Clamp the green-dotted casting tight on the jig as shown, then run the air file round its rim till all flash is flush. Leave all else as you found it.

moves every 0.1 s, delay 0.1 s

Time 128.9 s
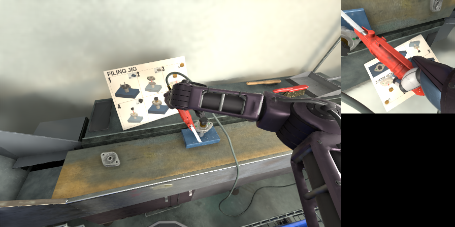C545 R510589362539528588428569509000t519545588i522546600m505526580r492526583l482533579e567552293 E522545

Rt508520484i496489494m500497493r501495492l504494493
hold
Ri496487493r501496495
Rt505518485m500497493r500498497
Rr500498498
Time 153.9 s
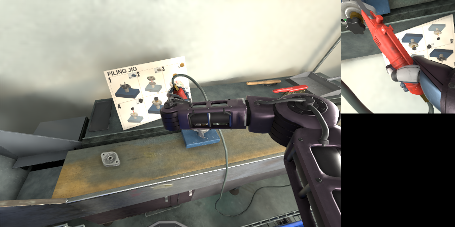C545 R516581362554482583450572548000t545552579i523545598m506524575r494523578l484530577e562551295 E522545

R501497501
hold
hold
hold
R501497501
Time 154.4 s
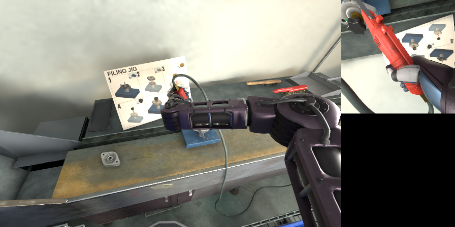C545 R516581362554482583450572548000t545552579i523545598m506524575r494523577l484530577e562551295 E522545

hold
R502497501
hold
hold
hold
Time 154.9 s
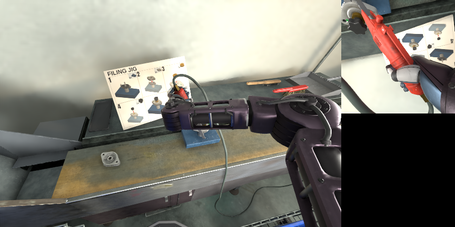C545 R517581362554482583450572548000t545552579i523545598m506524575r494523577l484530577e563551295 E522545

R501498502
hold
R502498501
hold
hold
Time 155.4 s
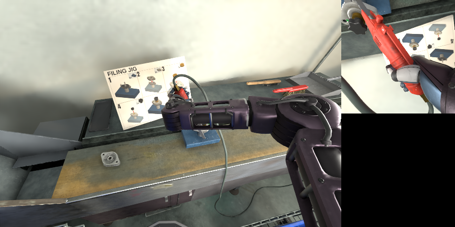C545 R517581362554482583450572548000t545552579i523545598m506524575r494523577l484530577e563551295 E522545

hold
R501497501
hold
hold
hold
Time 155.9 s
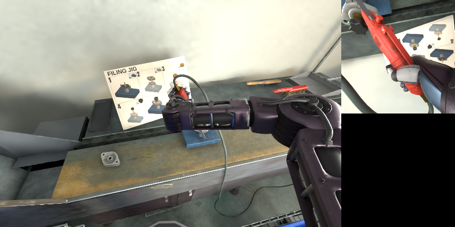C545 R517581361554482583450572548000t545552579i523545598m506524575r494523577l484530577e563551294 E522545

hold
hold
hold
hold
hold
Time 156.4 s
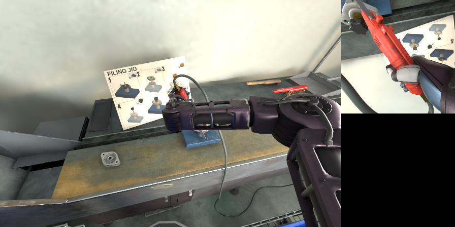C545 R517581361554482583450572548000t545552579i523545598m506524575r494523577l484530577e563551294 E522545

hold
R501497502
R502497502
R502497501503499498500
R502498501e499495500
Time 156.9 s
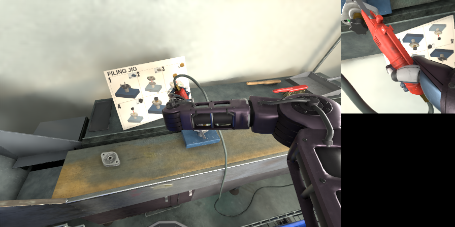C545 R518581362554482583450572548000t545552579i523545598m506524575r494523578l484530577e563550294 E522545

hold
hold
R502497502
hold
R502497501
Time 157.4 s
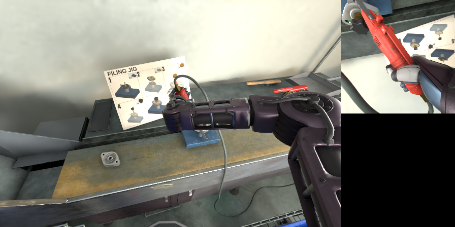C545 R518581361554482582450572548000t545552579i523545598m506524575r494523578l484530577e563549294 E522545

hold
hold
R502498502
hold
R502498501
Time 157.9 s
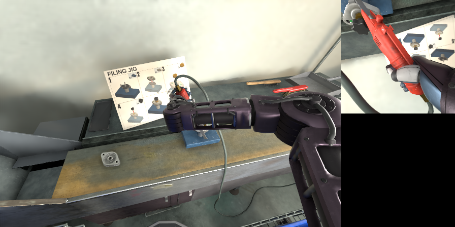C545 R519581361554482582450572548000t545552579i523544598m506525575r494523578l484530577e564549294 E522545

hold
hold
R501497502
R502497502
hold
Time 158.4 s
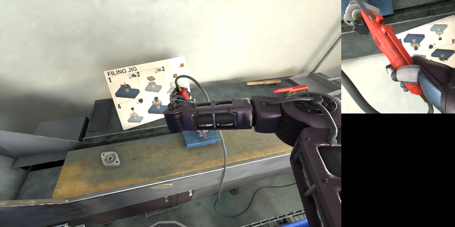C545 R519581361554482582450572548000t545552579i523544598m506524575r494523578l484530577e564549294 E522545

hold
R501497501503498499500
R501497500503497499500
R501497499503495499500
R501497499503495499500
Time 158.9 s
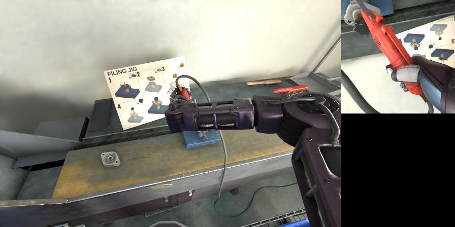C545 R519581361553482583449572548000t545552579i523544598m506524575r494523578l484530577e566549294 E522545

R501497499503495499500
R500497499502495499500
R500497499502494499500
R501497499503494499500
R501497499503495499500
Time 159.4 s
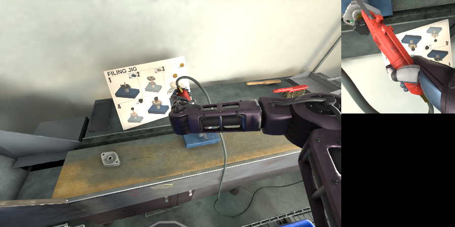C545 R519581359547482586445571545000t545552579i523544598m506524575r494523578l484530577e569549292 E522545

R500497499503495499500
R500496499503495499500
R501497499502495499500
R501497500502495499500
R500497500503495499500
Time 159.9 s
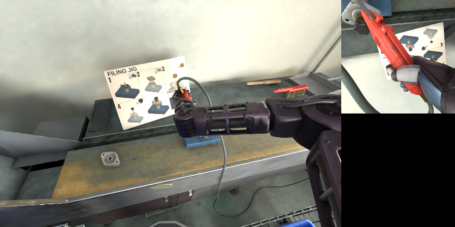C545 R519581358542482589442570542000t545552579i522544597m506524575r494523578l484530577e572548291 E522545

R500497499503495500500
R500497499503495500500
R500497500503495499500
R500497500503495499500
R500497500502495499500
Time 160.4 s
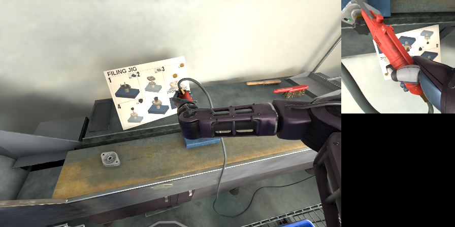C545 R519580357537482591438569538000t545552579i522544597m506524575r494523578l484530577e575548290 E522545

R500496499502495499500
R500496499503495499500
R500497499503495499500
R500498500503495500500
R499497500503495500500
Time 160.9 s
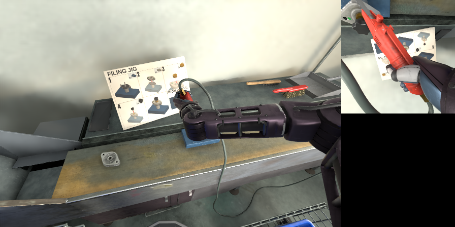C545 R519580356532483593436568535000t545552579i522544597m506524575r494523578l484530577e578548288 E522545

R499497500503495500500
R499497500503495499500e504496497
R500497500503495499500
R500496500503495499500
hold
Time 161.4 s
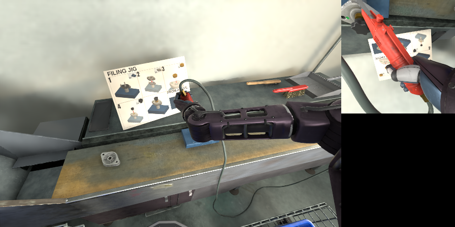C545 R519580355527483595433567531000t545552579i522544597m506524575r494523578l484530577e580547287 E522545

hold
R499498502
hold
hold
R499497502
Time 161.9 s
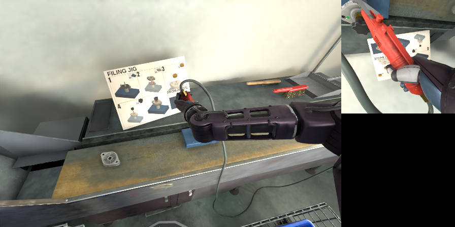C545 R519580355525483595433568530000t545552579i522544597m506525575r494523578l484530577e580546287 E522545

hold
hold
hold
hold
hold
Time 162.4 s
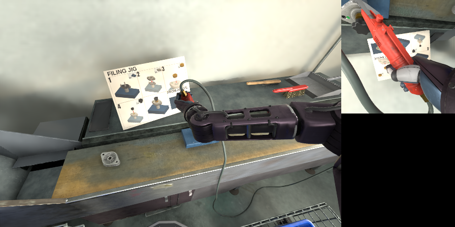C545 R519580355525483595433568530000t545552579i522544597m506525575r494523578l484530577e580546287 E522545

R499497501503498500500
R499497500503497500500
R499497500504496500500
R499498500
R499498500504497500500
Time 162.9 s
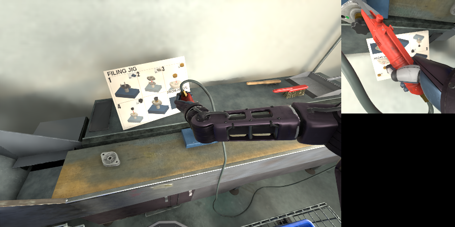C545 R519579354523482596432567529000t545551579i522544597m506525575r494523578l484530577e581547286 E522545

hold
R498497501503497501500
hold
hold
R499498501503498500500
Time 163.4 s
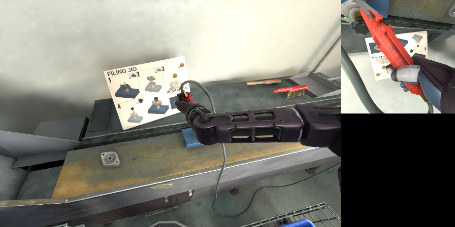C545 R519579353522482596431566528000t545551579i522544597m506525575r494523578l484530577e582547285 E522545

hold
R499497501503498500500
R498497502503498500500
R498497502503497500500
hold
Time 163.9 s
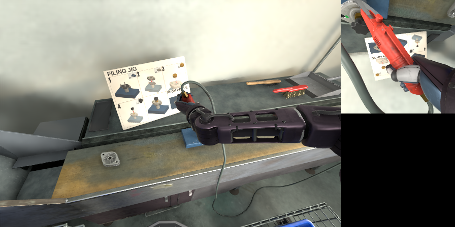C545 R519579353520482596430566527000t545551579i522544597m506525575r494523578l484530577e583547285 E522545

R499497501
R498497501503498501500
hold
R498498502503498500500
R499498502503498500500
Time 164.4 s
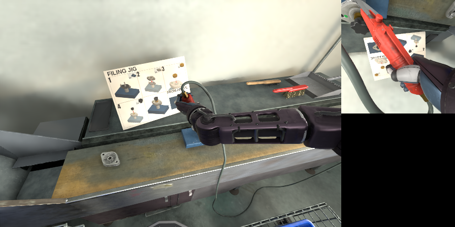C545 R519579353519482596429566526000t546551579i522544597m506525575r494523578l484530577e584547285 E522545

R499497501503497500500
hold
hold
R498497502503498500500
hold
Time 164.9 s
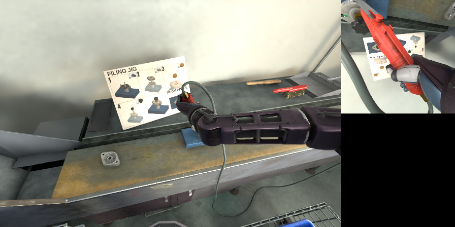C545 R519579353517481597429566525000t546551579i522544597m506525575r494523578l484530577e584547284 E522545

R499497501503498501500
R499497501503497501500
hold
hold
R498497502503498500500
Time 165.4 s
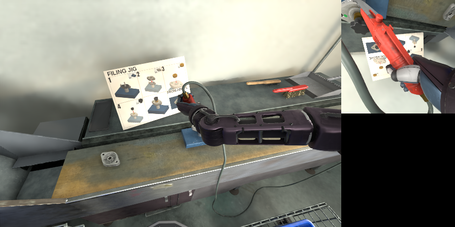C545 R519579352516482597428565524000t546551579i522544597m506525575r494523578l484530577e585547283 E522545

hold
R498497501503498500500
R498497501503497500500
hold
hold
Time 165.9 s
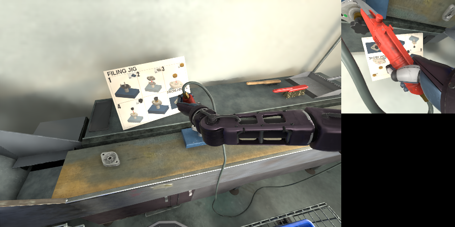C545 R519579352514482597428565523000t546551579i522544597m506525575r494523578l484530577e586547283 E522545

R498497501503498501500
hold
R499497501503498500500
R499498501503497500500
hold
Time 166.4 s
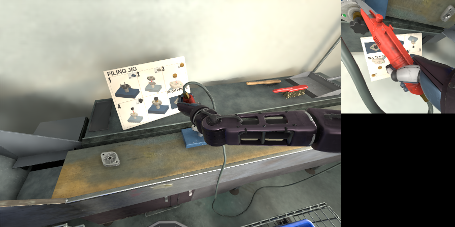C545 R519579352513482597427565522000t546551579i522544597m506525575r494523578l484530577e587547282 E522545

hold
R498497502503498500500
hold
R499497501503498500500
hold
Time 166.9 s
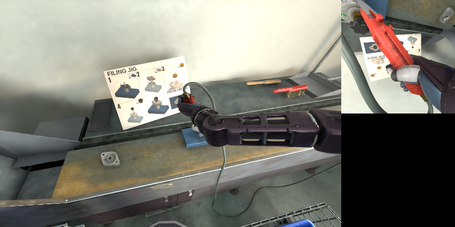C545 R519579351511482598427565521000t546551579i522544597m506525575r494523578l484530577e587547282 E522545

R498497501503497501500
hold
hold
R499497502
hold
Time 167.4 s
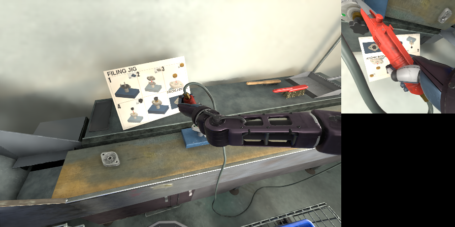C545 R519579351510482598426564519000t546551579i522544597m506525575r494523578l484530577e588548281 E522545

hold
hold
hold
hold
hold
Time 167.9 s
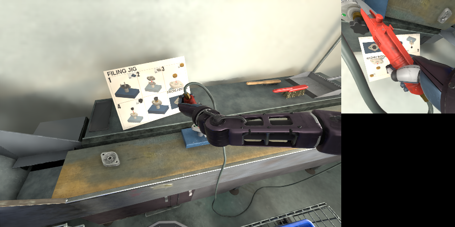C545 R519579351510482598426564519000t546551579i522544597m506525575r494523578l484530577e588548281 E522545

hold
hold
R498497501
hold
R499497501504498501500
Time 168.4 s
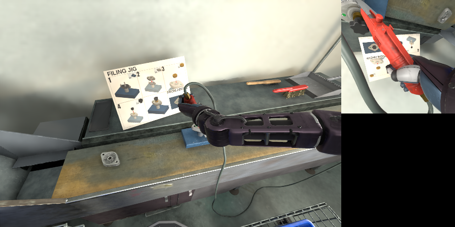C545 R519579351510482598426564519000t546551579i522544597m506525575r494523578l484530577e588548281 E522545

hold
R499498500504498501500
hold
R499497501
hold
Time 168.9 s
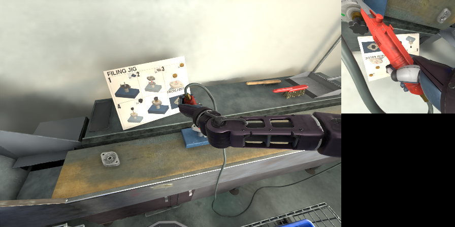C545 R519579350509481598425563519000t546551579i522544597m506525575r494523578l484530577e589549281 E522545

R499497501504498500500
hold
R499497501503497500500
hold
hold
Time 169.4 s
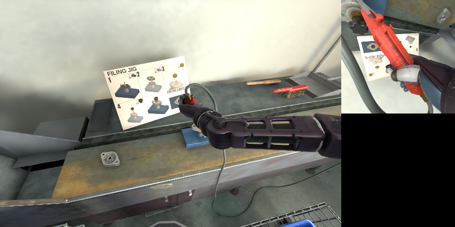C545 R519579350508481598424562518000t546551579i522544597m506525575r494523578l484530577e590549280 E522545

R498497502503498500500
hold
R499497501503498500500
hold
R499497501503497500500
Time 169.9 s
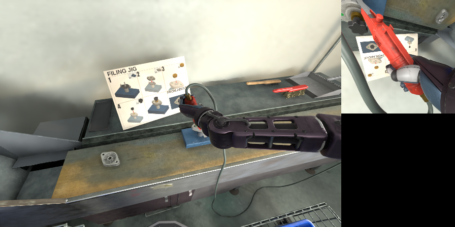C545 R519579350507481598423562518000t546551579i522544597m506525575r494523578l484530577e591549280 E522545

hold
hold
R499497502503498500500
hold
R499496501503498500500
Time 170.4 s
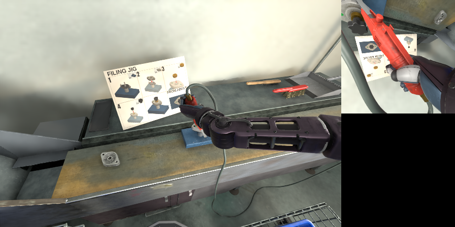C545 R519579350505481598423561516000t546551579i522544597m506525575r494523578l484530577e591549279 E522545

hold
R498497501503497500500
hold
hold
R499496501503498500500
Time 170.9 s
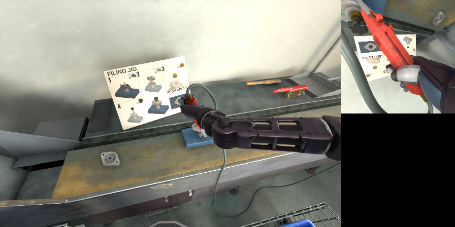C545 R519579349504481598422561515000t546551579i522544597m506525575r494523578l484530577e592549278 E522545

hold
R498497501503498500500
R498497501503498500500
hold
R499497502503498500500
